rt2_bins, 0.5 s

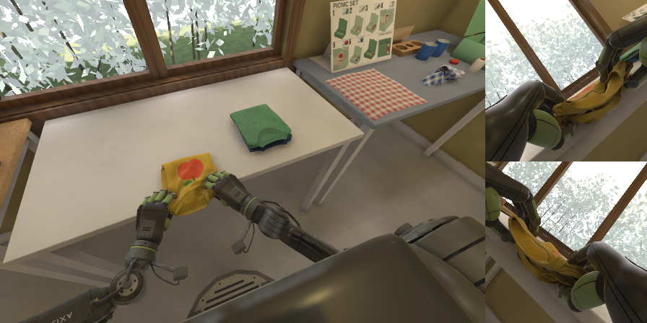R 409 -36 7, 64 38 -67, 56 36 74, 10, tips 16 41 120, 21 65 124, 4 67 124, -13 65 122, -28 67 109. L 402 83 13, 69 -32 -65, -60 25 -76, 9, tips 16 -41 121, 21 -65 124, 4 -64 125, -12 -63 122, -28 -65 109. Base. Head -20 52. Camera 90 -25 545, 58 -21 -79, -34 -94 0

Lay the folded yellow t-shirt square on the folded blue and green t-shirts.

0 129 130 134 128 128 128 255 128 129 128 128 126 128 128 127 128 128 127 128 128 127 128 129 126 133 128 128 128 255 129 126 127 128 130 128 128 129 127 128 130 128 128 130 128 128 128 128 128 128
